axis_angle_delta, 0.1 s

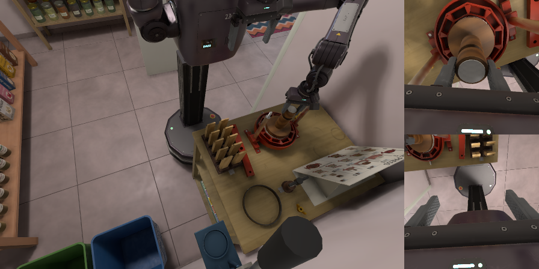R 308 17 1273, 0 0 -100, 0 -100 0, 110. L 430 257 972, 0 0 -100, -48 -88 0, 48. Base. Camera 724 -324 1618, -43 23 -87, 37 93 6

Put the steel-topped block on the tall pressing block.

right position: 0.0 0.0 0.0; rotation: 0.74 -0.67 -0.02 0.1
left position: 0.0 0.0 -0.6; rotation: -0.46 0.60 -0.65 0.6; gripper: 3.9
base: 0.0 0.0 0.0
